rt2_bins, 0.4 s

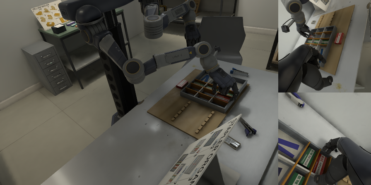R 648 20 803, 0 0 -100, 100 0 0, 69, tips 15 4 124, 24 90 125, 6 87 125, -10 42 57, -22 41 52. L 359 202 882, 0 0 -100, -70 71 0, 24, tips 15 -20 124, 15 -75 126, 6 -43 75, -10 -40 66, -21 -39 60. Base. Camera 894 -675 1397, -61 50 -61, 72 68 -16

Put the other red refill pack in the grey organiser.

0 115 128 145 128 128 150 53 128 126 128 128 129 128 128 129 128 128 126 132 128 128 130 128 128 128 128 128 128 192 128 128 128 128 128 128 128 128 128 128 128 128 128 128 128 128 128 128
